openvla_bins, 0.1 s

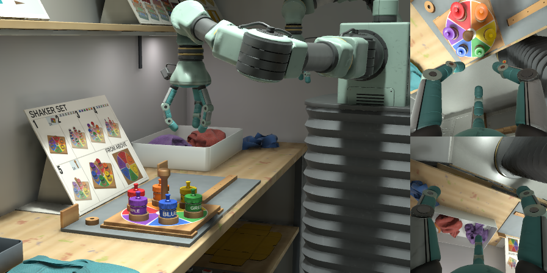R 302 -203 2087, 0 99 16, -50 14 -86, 142, tips 0 -82 147, 71 41 147, -71 41 147. L -34 -27 1404, 0 99 16, 30 -15 94, 59, tips 0 37 146, 32 -19 147, -33 -19 147. Base. Camera 447, 0 -99 -16

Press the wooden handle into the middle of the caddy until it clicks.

done
